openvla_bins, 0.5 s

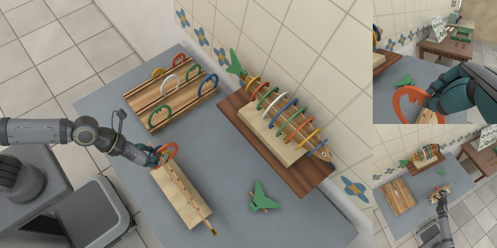R -92 88 820, 51 1 86, 59 73 -35, 2, tips 13 32 105, 18 47 105, 3 47 105. Base. Camera 1145, -1 -43 -90

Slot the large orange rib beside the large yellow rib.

128 158 192 129 129 128 0 128 128 128 128 128 128 128 128 128 128 128 128
